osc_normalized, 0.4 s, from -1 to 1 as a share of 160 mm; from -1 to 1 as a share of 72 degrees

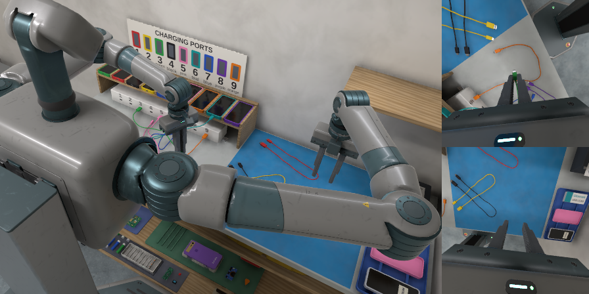R 499 -489 1098, 0 0 -100, -1 -100 0, 40. L 475 8 967, 1 -1 -100, -92 40 -1, 11. Base. Camera -280 -501 1839, 66 31 -68, 47 -88 6

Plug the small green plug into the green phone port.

[0.000, 0.000, 0.000, 0.000, 0.000, 0.000, 0.38, 0.033, 0.589, 0.271, 0.004, 0.001, 0.282, 0.92, 0.000, 0.000, 0.000]
